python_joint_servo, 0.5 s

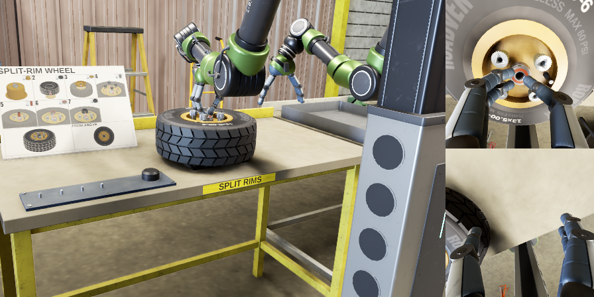R joints 3 13 104 34 -101 117, 554 -198 187, 1 -8 -100, -34 -94 7, 126, tips 0 -75 146, 12 74 147, -12 74 147. L joints -8 22 85 40 -99 107, 593 77 159, 0 0 -100, -1 -100 0, 14, tips 0 14 145, 12 -16 146, -12 -16 146. Torso joints 768. Base. Camera -568 777 436, 80 -53 -29, -54 -84 5
right.servo_j([0.056, 0.232, 1.812, 0.598, -1.762, 2.050])
right.gripper.move(0.126)
right.move_thumb(0.000, -0.075, 0.146)
right.move_index(0.012, 0.074, 0.147)
right.move_middle(-0.012, 0.074, 0.147)
left.servo_j([-0.141, 0.392, 1.481, 0.700, -1.719, 1.864])
left.gripper.move(0.014)
left.move_thumb(0.000, 0.014, 0.145)
left.move_index(0.012, -0.016, 0.146)
left.move_middle(-0.012, -0.016, 0.146)
torso.move(0.768)
base.move(0.000, 0.000, 0.000)

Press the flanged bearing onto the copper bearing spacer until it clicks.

right.servo_j([0.056, 0.232, 1.811, 0.598, -1.762, 2.049])
left.servo_j([-0.140, 0.390, 1.460, 0.698, -1.703, 1.848])
left.gripper.move(0.012)
left.move_thumb(0.000, 0.015, 0.145)
left.move_index(0.012, -0.015, 0.146)
left.move_middle(-0.012, -0.014, 0.146)
